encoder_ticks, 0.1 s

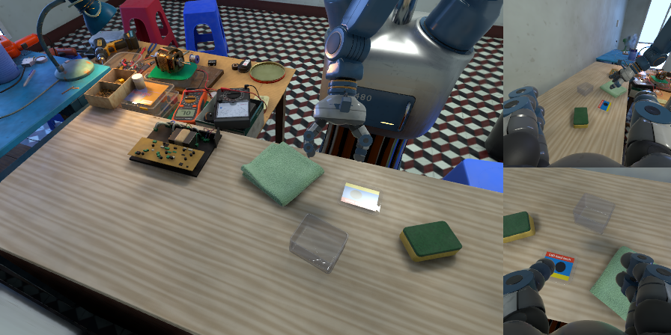R joints -54 62 -47 135 164 42 -55, 463 -62 127, 66 15 -74, 20 -98 -2, 81, tips 0 -53 116, 15 51 118, -15 51 118. L joints 52 36 4 99 60 85 -51, 436 336 281, 47 -88 -8, -87 -48 11, 115, tips 0 72 116, 15 -71 117, -15 -71 117. Torso joints 149. Camera 947 -23 598, -59 -30 -75, -40 92 -5
1437,2758,1508,3588,3911,2524,1427,81,0,-53,116,15,51,118,-15,51,118,2639,2455,2088,3177,2729,3019,1471,115,0,72,116,15,-71,117,-15,-71,117,149

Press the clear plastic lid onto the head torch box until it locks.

1321,2856,1496,3507,3902,2368,1630,81,0,-53,116,15,51,118,-15,51,118,2639,2455,2088,3177,2729,3018,1471,115,0,72,116,15,-71,117,-15,-71,117,149
